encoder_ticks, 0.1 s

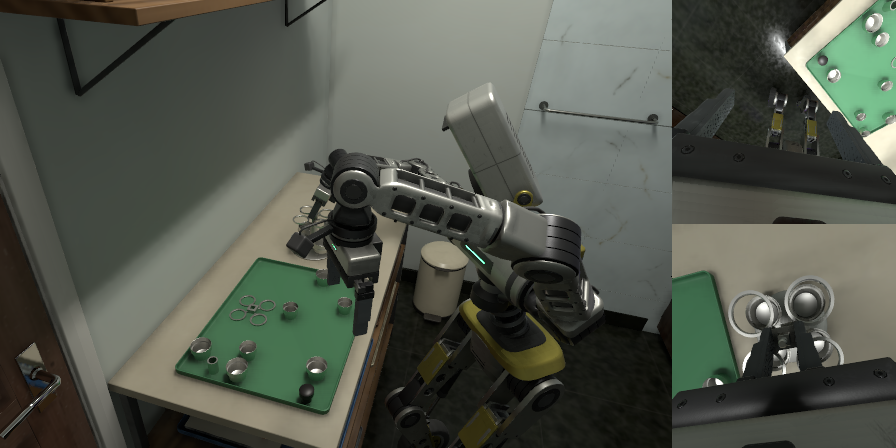R joints 123 110 -108 116 -109 89 40, 328 -540 138, 32 -22 -92, -57 -82 0, 25. L joints 142 14 -134 52 -36 104 -155, 495 176 402, 0 0 -100, 0 -100 0, 110. Torso joints 387. Base. Camera 706 674 869, -30 -80 -52, -94 33 5
3448,3296,817,3362,810,3061,2498,25,3667,2209,527,2642,1634,3234,281,110,387,0,0,2048

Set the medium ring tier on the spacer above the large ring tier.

3426,3306,787,3366,791,3013,2504,14,3667,2208,527,2641,1634,3235,281,110,387,0,0,2048
